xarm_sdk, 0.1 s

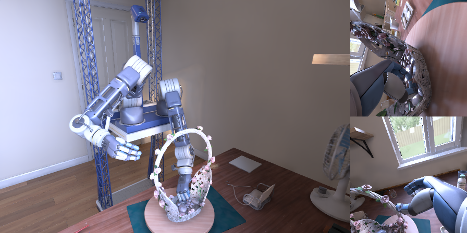R 720 -388 364, 38 82 -42, 91 -42 0, 36, tips 13 15 105, 20 63 105, 5 64 105, -9 34 56. L 755 -178 62, 34 16 -93, -42 91 0, 2, tips 15 -26 90, 16 -44 92, 5 -37 56, -8 -35 50. Camera 1270 -669 678, -74 61 -30, 64 77 0
right.set_servo_cartesian([720.4, -387.7, 363.6, -179.5, -65.1, 64.6])
right.set_gripper_position(379)
right.move_thumb(12.7, 14.9, 104.6)
right.move_index(19.8, 63.2, 105.4)
right.move_middle(5.1, 63.8, 105.4)
right.move_ring(-8.5, 33.7, 55.6)
left.set_servo_cartesian([754.8, -178.0, 62.4, -180.0, 22.0, -155.1])
left.set_gripper_position(17)
left.move_thumb(15.1, -26.3, 90.2)
left.move_index(15.8, -44.4, 91.5)
left.move_middle(5.3, -36.8, 55.6)
left.move_ring(-8.3, -34.8, 49.7)

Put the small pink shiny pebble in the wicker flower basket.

right.set_servo_cartesian([720.3, -387.9, 363.6, -179.5, -65.1, 64.6])
right.move_thumb(12.8, 14.9, 104.6)
right.move_index(19.8, 63.1, 105.4)
right.move_middle(5.1, 64.0, 105.4)
right.move_ring(-8.5, 33.3, 55.4)
left.set_servo_cartesian([755.0, -177.8, 59.8, -180.0, 22.1, -155.1])
left.set_gripper_position(5)
left.move_ring(-8.2, -34.4, 50.0)
